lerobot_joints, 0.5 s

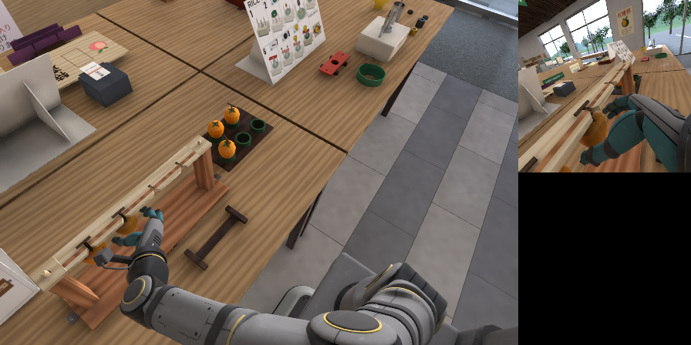R joints -76 41 -47 102 128 -39 8, 563 179 157, 84 14 -52, 12 -99 -8, 67, tips 13 -1 105, 18 79 105, 3 79 105. Torso joints 512. Base. Camera 213 255 757, 30 -49 -82, -80 -60 6
{"j1.pos": -75.7, "j2.pos": 41.1, "j3.pos": -47.1, "j4.pos": 101.8, "j5.pos": 127.7, "j6.pos": -39.5, "j7.pos": 8.0, "grip.pos": 84, "thumb_x.pos": 12.5, "thumb_y.pos": -0.6, "thumb_z.pos": 104.8, "index_x.pos": 18.1, "index_y.pos": 79.4, "index_z.pos": 105.4, "middle_x.pos": 3.0, "middle_y.pos": 79.4, "middle_z.pos": 105.3, "t1.pos": 511.7, "forward.pos": 0.0, "left.pos": 0.0, "turn_left.pos": 0.0}

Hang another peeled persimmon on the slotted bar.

{"j1.pos": -94.8, "j2.pos": 36.4, "j3.pos": -68.9, "j4.pos": 129.2, "j5.pos": 98.7, "j6.pos": -21.5, "j7.pos": 33.2, "grip.pos": 84, "thumb_x.pos": 12.6, "thumb_y.pos": -1.5, "thumb_z.pos": 104.7, "index_x.pos": 18.0, "index_y.pos": 79.2, "index_z.pos": 105.3, "middle_x.pos": 3.0, "middle_y.pos": 79.6, "middle_z.pos": 105.3, "t1.pos": 511.8, "forward.pos": 0.1, "left.pos": 0.0, "turn_left.pos": 0.0}
